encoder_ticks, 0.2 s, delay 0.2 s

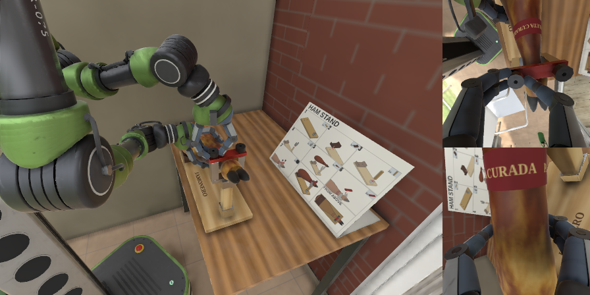R joints -43 -21 89 -96 -71 -87, 408 -204 192, 57 -52 -63, -71 9 -70, 78, tips 0 -43 145, 12 50 147, -12 55 146. L joints -70 20 87 -15 -70 -157, 302 -300 307, -1 0 -100, 68 -73 -1, 20, tips 0 20 144, 12 -16 146, -12 -18 147. Torso joints 825. Base. Camera -18 -585 646, 62 50 -61, 63 -78 0
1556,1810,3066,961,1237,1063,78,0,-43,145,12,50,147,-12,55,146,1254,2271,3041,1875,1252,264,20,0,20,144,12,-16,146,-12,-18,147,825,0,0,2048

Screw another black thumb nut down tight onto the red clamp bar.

1553,1805,3081,972,1235,1050,64,0,-14,139,12,19,143,-12,21,143,1205,2371,2886,1594,950,899,27,0,23,144,12,-20,146,-12,-20,146,826,0,0,2048
